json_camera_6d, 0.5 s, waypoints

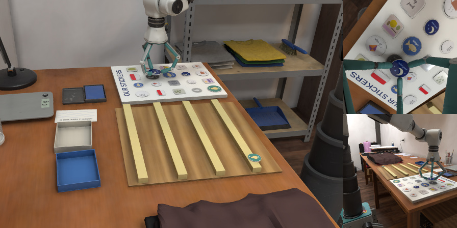R -64 -137 1467, -5 86 50, 49 46 -74, 44, tips 0 -27 166, 25 15 167, -24 14 166. Base. Camera 636, 6 -86 -50
{"arm": {"position": [-0.064, -0.137, 1.467], "rotation": [0.871, -0.207, 0.445, 0.488, 0.457, -0.743], "gripper": 0.044, "thumb": [0.000, -0.027, 0.166], "index": [0.025, 0.015, 0.167], "middle": [-0.024, 0.014, 0.166]}, "base": [0.000, 0.000, 0.000]}

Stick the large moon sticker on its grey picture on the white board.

{"arm": {"position": [-0.074, -0.125, 1.490], "rotation": [0.867, -0.209, 0.452, 0.495, 0.463, -0.735], "gripper": 0.029, "thumb": [0.000, -0.018, 0.162], "index": [0.012, 0.008, 0.161], "middle": [-0.012, 0.007, 0.160]}, "base": [0.000, 0.000, 0.000]}
